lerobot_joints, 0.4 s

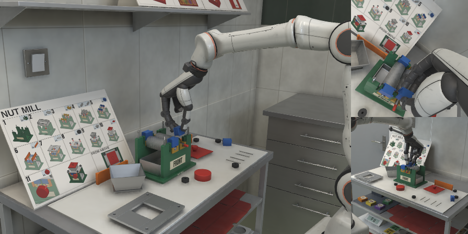R joints -7 5 95 -13 59 -20, 631 96 176, -13 -2 -99, 98 18 -13, 16, tips 21 47 176, 34 83 178, 9 85 177, -15 61 79, -31 59 72. Torso joints 408. Base. Camera -190 907 530, 69 -67 -27, -69 -72 2
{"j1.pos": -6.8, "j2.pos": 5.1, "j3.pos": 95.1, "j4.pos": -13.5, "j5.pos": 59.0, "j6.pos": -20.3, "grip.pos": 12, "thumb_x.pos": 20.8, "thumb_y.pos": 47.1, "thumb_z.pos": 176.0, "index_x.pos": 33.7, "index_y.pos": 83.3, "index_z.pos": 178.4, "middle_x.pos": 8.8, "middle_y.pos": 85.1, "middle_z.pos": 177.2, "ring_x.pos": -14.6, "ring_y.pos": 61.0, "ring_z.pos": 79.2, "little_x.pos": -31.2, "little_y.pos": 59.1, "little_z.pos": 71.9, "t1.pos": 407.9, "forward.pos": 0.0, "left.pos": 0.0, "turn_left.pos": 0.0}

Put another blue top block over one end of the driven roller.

{"j1.pos": -6.3, "j2.pos": 3.9, "j3.pos": 98.5, "j4.pos": -12.5, "j5.pos": 54.1, "j6.pos": -16.2, "grip.pos": 1, "thumb_x.pos": 22.8, "thumb_y.pos": 64.9, "thumb_z.pos": 170.7, "index_x.pos": 31.9, "index_y.pos": 72.7, "index_z.pos": 174.4, "middle_x.pos": 8.5, "middle_y.pos": 77.1, "middle_z.pos": 174.0, "ring_x.pos": -14.9, "ring_y.pos": 61.5, "ring_z.pos": 78.8, "little_x.pos": -30.3, "little_y.pos": 58.6, "little_z.pos": 72.6, "t1.pos": 408.0, "forward.pos": -0.1, "left.pos": -0.3, "turn_left.pos": 0.0}
